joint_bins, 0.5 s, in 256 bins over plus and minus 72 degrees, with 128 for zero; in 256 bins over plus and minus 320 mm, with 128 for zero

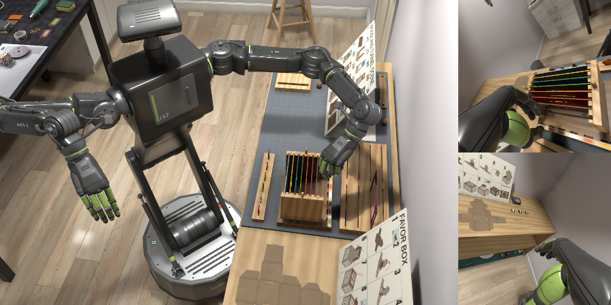R joints 16 114 13 122 104 -70 37, 374 -342 383, 0 0 -100, 100 0 0, 96, tips 15 -12 123, 21 106 124, 4 106 125, -13 107 122, -28 104 102. L joints 85 54 -82 68 122 -83 -82, 527 308 186, 7 -1 -100, 5 100 -1, 16, tips 15 -31 125, 24 -62 125, 6 -63 125, -10 -40 66, -22 -39 60. Torso joints 464. Base. Camera 1189 -407 1332, -59 32 -74, 54 84 -7

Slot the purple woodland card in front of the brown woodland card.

128 128 128 128 128 128 128 255 128 128 128 128 128 128 128 128 128 128 128 128 128 128 128 132 141 121 147 103 168 200 44 128 128 128 128 128 128 128 128 128 128 128 128 128 128 128 128 128 128 128
